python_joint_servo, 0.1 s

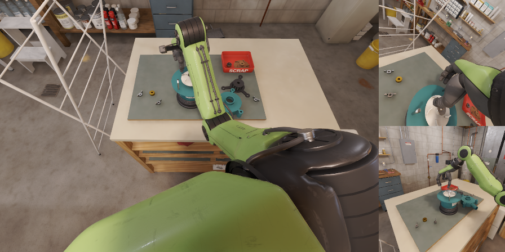R joints 33 5 104 -98 7, 604 -200 229, 3 -1 -100, 99 -15 3, 49, tips 15 14 125, 24 79 126, 7 78 125, -10 41 63. Torso joints 820. Base. Head -24 63. Camera 108 -26 694, 41 -18 -89, -40 -92 0
arm.servo_j([0.568, 0.094, 1.822, -1.718, 0.125])
arm.gripper.move(0.049)
arm.move_thumb(0.015, 0.014, 0.125)
arm.move_index(0.024, 0.079, 0.126)
arm.move_middle(0.007, 0.078, 0.125)
arm.move_ring(-0.010, 0.041, 0.063)
torso.move(0.820)
base.move(0.000, 0.000, 0.000)
head.move(-0.414, 1.101)

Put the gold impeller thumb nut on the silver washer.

arm.servo_j([0.626, 0.000, 1.711, -1.656, 0.009])
arm.move_index(0.024, 0.079, 0.125)
arm.move_ring(-0.010, 0.041, 0.065)
